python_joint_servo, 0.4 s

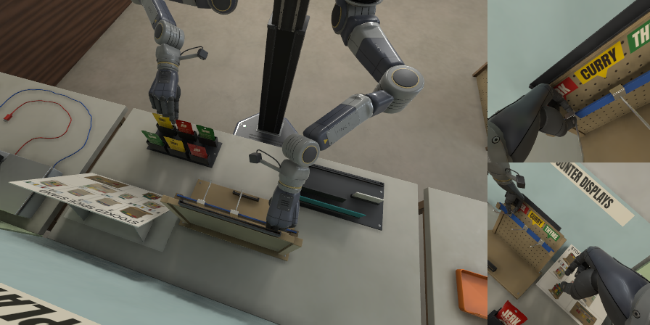R joints 79 89 -92 121 45 -38 50, 512 -236 297, 41 10 -91, 88 21 42, 5, tips 15 32 125, 16 61 125, 6 44 75, -10 40 66, -21 39 60. L joints 24 87 -95 61 54 -49 55, 722 134 216, 17 -3 -99, -99 -3 -17, 0, tips 16 -37 124, 17 -58 125, 7 -45 62, -10 -43 56, -22 -42 51. Torso joints 594. Base. Camera 870 99 874, -42 -13 -90, -29 96 0
right.servo_j([1.382, 1.551, -1.606, 2.108, 0.789, -0.664, 0.872])
right.gripper.move(0.005)
right.move_thumb(0.015, 0.032, 0.125)
right.move_index(0.016, 0.061, 0.125)
right.move_middle(0.006, 0.044, 0.075)
right.move_ring(-0.010, 0.040, 0.066)
right.move_little(-0.021, 0.039, 0.060)
left.servo_j([0.413, 1.518, -1.666, 1.064, 0.948, -0.863, 0.962])
left.gripper.move(0.000)
left.move_thumb(0.016, -0.037, 0.124)
left.move_index(0.017, -0.058, 0.125)
left.move_middle(0.007, -0.045, 0.062)
left.move_ring(-0.010, -0.043, 0.056)
left.move_little(-0.022, -0.042, 0.051)
torso.move(0.594)
base.move(0.000, 0.000, 0.000)

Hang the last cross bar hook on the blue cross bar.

right.move_thumb(0.014, 0.032, 0.125)
right.move_index(0.015, 0.061, 0.126)
right.move_middle(0.006, 0.043, 0.075)
right.move_little(-0.021, 0.040, 0.060)
left.servo_j([0.415, 1.512, -1.669, 1.067, 0.939, -0.861, 0.970])
left.move_thumb(0.018, -0.052, 0.118)
left.move_index(0.019, -0.042, 0.118)
left.move_ring(-0.011, -0.044, 0.055)
left.move_little(-0.021, -0.041, 0.051)
